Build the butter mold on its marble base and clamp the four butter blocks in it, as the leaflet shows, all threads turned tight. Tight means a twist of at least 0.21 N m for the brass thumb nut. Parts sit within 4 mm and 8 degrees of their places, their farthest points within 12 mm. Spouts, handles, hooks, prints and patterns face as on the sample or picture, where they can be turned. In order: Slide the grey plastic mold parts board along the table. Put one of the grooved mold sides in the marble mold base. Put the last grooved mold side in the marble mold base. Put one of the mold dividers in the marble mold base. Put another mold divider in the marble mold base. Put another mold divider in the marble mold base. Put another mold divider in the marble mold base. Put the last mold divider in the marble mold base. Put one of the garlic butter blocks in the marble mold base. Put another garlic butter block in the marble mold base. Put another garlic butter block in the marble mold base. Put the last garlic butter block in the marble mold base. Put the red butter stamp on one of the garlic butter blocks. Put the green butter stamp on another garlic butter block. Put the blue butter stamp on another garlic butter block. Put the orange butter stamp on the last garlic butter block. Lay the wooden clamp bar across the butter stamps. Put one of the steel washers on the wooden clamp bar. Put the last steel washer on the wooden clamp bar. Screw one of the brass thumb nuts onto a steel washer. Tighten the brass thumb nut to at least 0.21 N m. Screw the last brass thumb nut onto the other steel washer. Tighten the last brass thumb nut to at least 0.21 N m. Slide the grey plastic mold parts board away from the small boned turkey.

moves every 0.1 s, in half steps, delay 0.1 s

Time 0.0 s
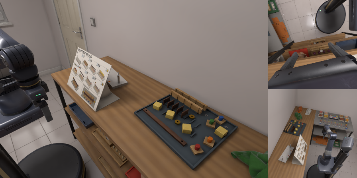C535 R411609356500600500427500568110e347522402

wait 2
R499502502e503490497
Re507480494
R500500500e510474493
Re509476495
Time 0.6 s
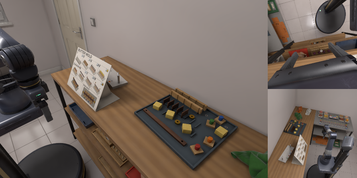C535 R411610356500600500427500568110e348518401

R500498500
Re503492499
hold
hold
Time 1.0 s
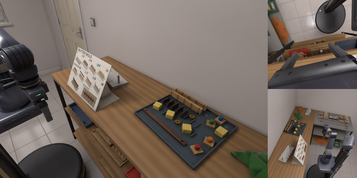C535 R411609356500600500427500568110e349516401

hold
hold
B500498500
B501490498
B503478496
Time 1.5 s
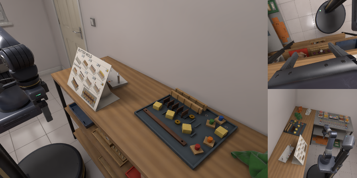C535 R411609356500600500427500568110e349516401

B504466494
B505456493
B505448491
B506441490
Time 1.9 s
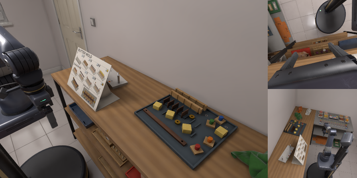C535 R421609346500600500428500570110e360516392

B507438489
B507437489
B507436489
B506441490
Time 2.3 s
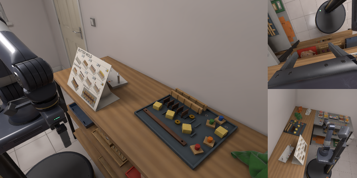C535 R440609326500600500430500572110e381516374

B506446491
B505454493
B504464494
B503475496
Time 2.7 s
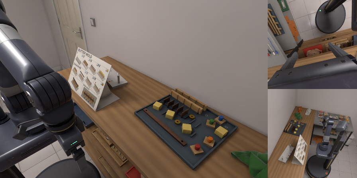C535 R458610308500600500432500574110e399516358

B502487498
hold
hold
hold
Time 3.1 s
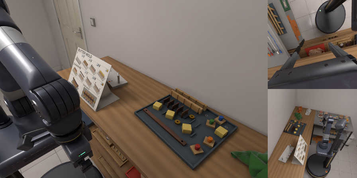C535 R462610303500600500433500574110e404516353

hold
R509494510500500500460
R521492524500496500460
R542504544500488500460
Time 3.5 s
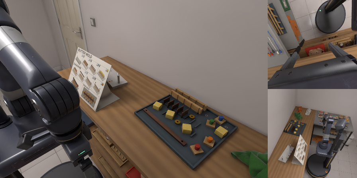C535 R463609304500600500433500574109e404516353

R562518559500476500460
R575530572500462500460
R581538578500450500460
R582544581501446498460
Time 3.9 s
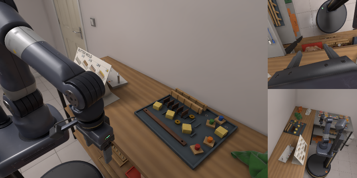C535 R475612316499600499421500561073e410517355

R582546581501444498460
R580546580501444498465
R581548578501444498500
R583550579501442498500
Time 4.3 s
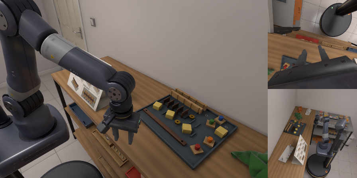C535 R493622333500600499403500524037e424522357

R581548578502444501500
R579548578502446501500
R579554578501444498500
R578558575501444498500
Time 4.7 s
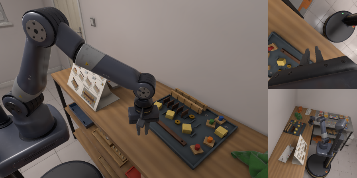C535 R513635353499600500403499476020e444534363

R575560572501446498500
R565560562501458498500
R552560552501472498500
R530548529501488498500
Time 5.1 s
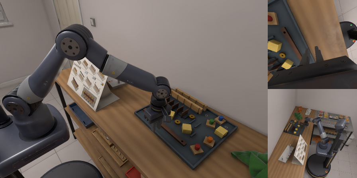C535 R527646366499600500416499446020e455545368

R513536513501496498500
R504518501
hold
R498498499
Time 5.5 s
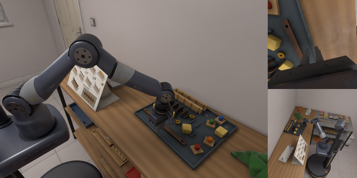C535 R532655370500600500419500441020e460551370

hold
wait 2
R496496499
hold
hold
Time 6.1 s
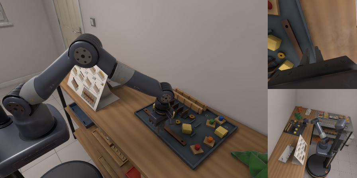C535 R532654370500600500419500441020e460551370

hold
R498510499
R500524500499502502500
R500534500
R498534499500500500500
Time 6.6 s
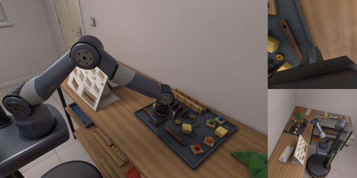C535 R532659370499600500419499442020e462554370

R498526499
R498518499
hold
R498500499
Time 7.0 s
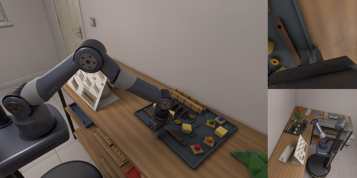C535 R532663370499600500419499442020e463556370

hold
hold
R498498499500500500480
hold
hold
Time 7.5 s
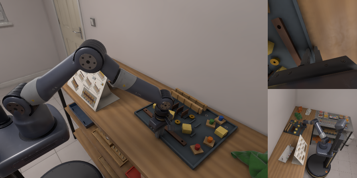C535 R532663370499600500419499442012e463556370

hold
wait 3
R490498492
R480498485
R469498474
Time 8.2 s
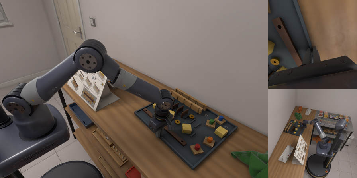C535 R532663370500600500419500442008e463556370

R462498468
R461498466
R460498467
R461498466
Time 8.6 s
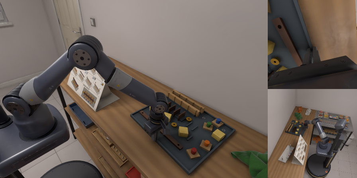C535 R525663364500600500419500441008e459550366

R461498466
R459498465
R459498465
R459498467
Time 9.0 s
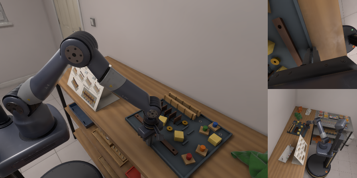C535 R517663357500600500419500441008e456546362

R460498467
R460498467
R462498468
R469498474
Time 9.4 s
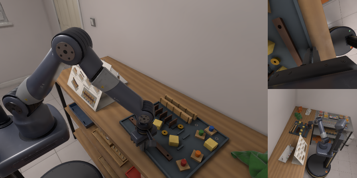C535 R510664351500600500419500441008e453543359

R477498481
R487498489
hold
hold
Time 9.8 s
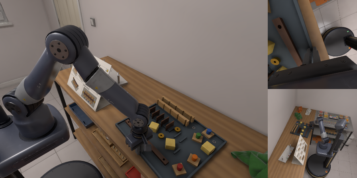C535 R506664347500600500419500441008e451542357

R496498499499502502519
hold
hold
hold
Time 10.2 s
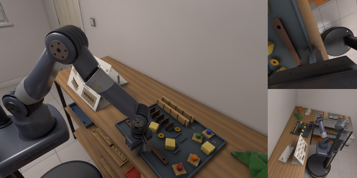C535 R506663347500600499419499442025e451542357

R499496502
R504482506
R512468515501498498500
R529458538
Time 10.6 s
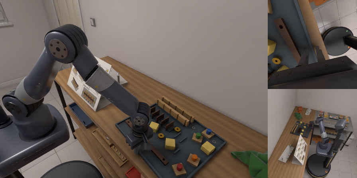C535 R507660348500600500419500442027e450540358

R547452560
R564456579
R573464590
R575472595
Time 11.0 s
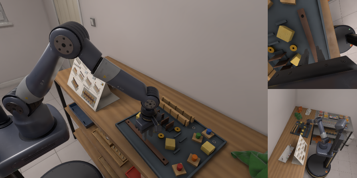C535 R520651364500600499419500441027e453542367

R575476595
R577478596
R577480596
R577484596
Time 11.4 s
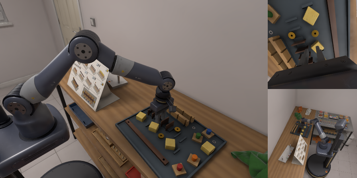C535 R535646383500600499419499441027e459549375

R576486594
R565494581
R555502567
R534510541
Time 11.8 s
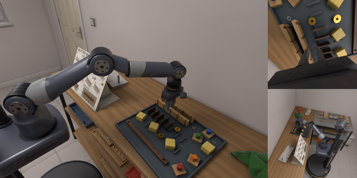C535 R550645402499600499419499442027e468568385

R518518521
R506512506
hold
hold
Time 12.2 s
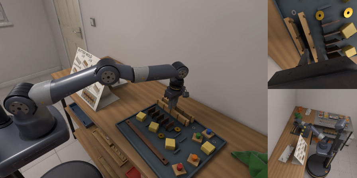C535 R554648407500600499419500442027e472582388

hold
R500506500
R498516499
R498526499
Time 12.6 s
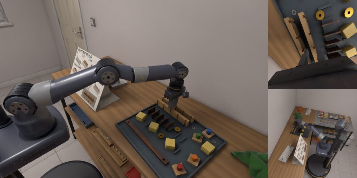C535 R554649407500600500419500442027e472582388

R499528497
R498524499
R498514499
R498506499
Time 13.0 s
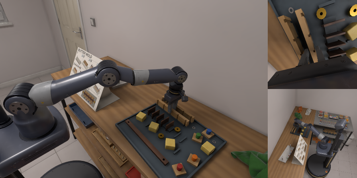C535 R554655407500600500419500441027e473584388

hold
hold
hold
R498498499500500500482
hold
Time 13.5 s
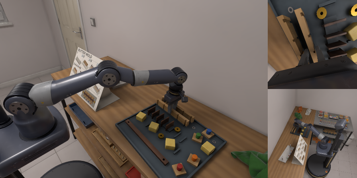C535 R554655407500600500419500441026e473584388

hold
hold
R498492499
R498482499
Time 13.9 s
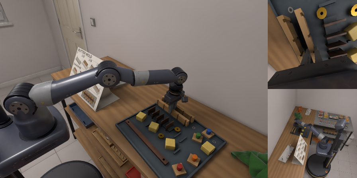C535 R554655407500600500419500441016e473584388

R497468501
R494456504
R485446518
R469440542500502500500
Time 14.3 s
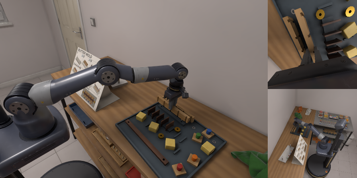C535 R554648407500600500419500442016e472582389

R450444565
R435460584500502500500
R428478592500504500500
R427490596500504500500
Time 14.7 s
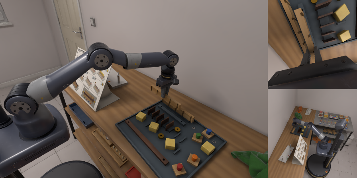C535 R543638423500600499418500443016e465567395

R427498597
R427504597502504501500
R427506596
R427508597500504500500
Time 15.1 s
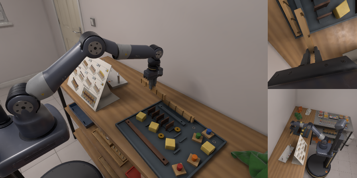C535 R527639444501600500416500445016e456558405

R427510597
R430512594500502500500
R432516589502504501500
R440520577
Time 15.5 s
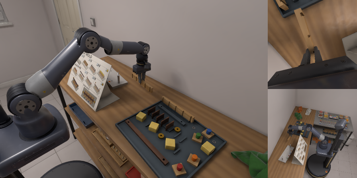C535 R511642465501600499415500447016e448556416

R455522558
R473522537
R486516516
hold
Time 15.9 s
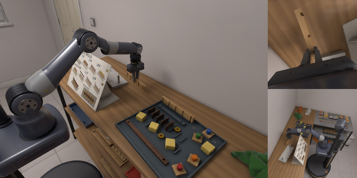C535 R503647477500600500415500448016e444559423

R499500497
hold
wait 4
R501498496
hold
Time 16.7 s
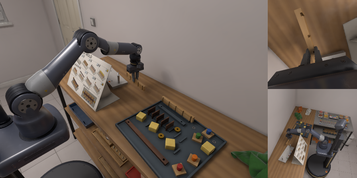C535 R503647477500600500415500448016e444559423

R499498497
hold
B500501500
B500507500
B500518500
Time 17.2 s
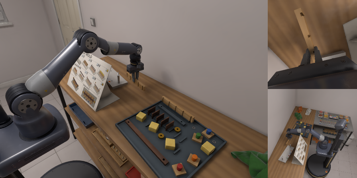C535 R503647477500600500415500448016e444559424

B500532499
B500543499
B500553499
B500559499
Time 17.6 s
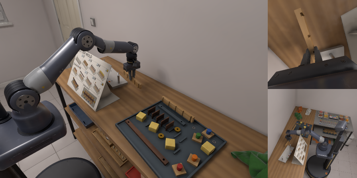C535 R493647488500600500414500448016e432559437

B500562499
B500562499
B500559499
B500555499
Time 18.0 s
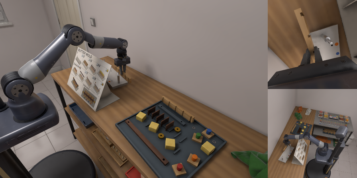C535 R477647506500600500414500448016e419559452

B499547500
B499537500
B500524500
B501511500
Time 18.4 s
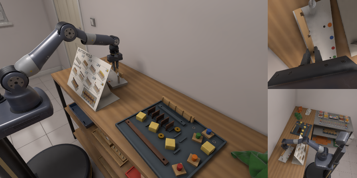C535 R463647521501600500414500449016e405559467

hold
hold
hold
hold
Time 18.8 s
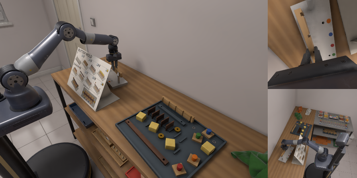C535 R462647523500600500414500449016e403559469

hold
hold
R499502502
R498506506
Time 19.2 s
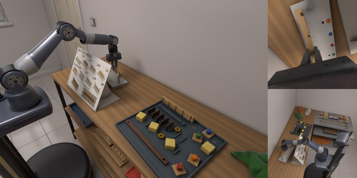C535 R462648523500600500414500449016e403560470

R499512504
R500512500
hold
R499500497
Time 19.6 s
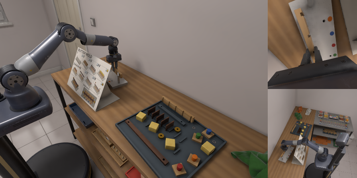C535 R462650524500600500414500449016e403561471

hold
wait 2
R497502497
R495506496
R497508497
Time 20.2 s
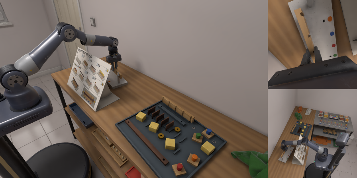C535 R461651524500600500414500449016e403561471

R499508497
R499508497
R499508497
R499510497
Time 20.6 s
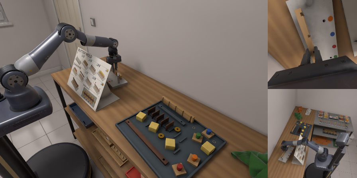C535 R461653524500600500414500449016e404562471

R499510497
R499512497
R499512497
R499514497
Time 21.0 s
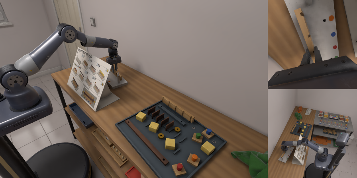C535 R461655524500600500414500449016e404563471

R499512497
R499510497
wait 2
R501498498
hold
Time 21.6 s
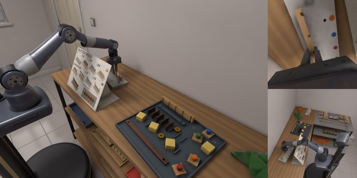C535 R461656524500600500414500449016e404563471

hold
hold
R499498497
hold
hold
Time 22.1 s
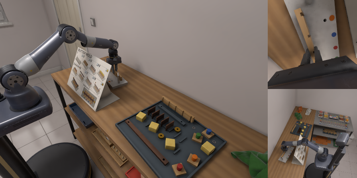C535 R461656524500600500414500448016e404563471

hold
R499498497500500500511
hold
hold
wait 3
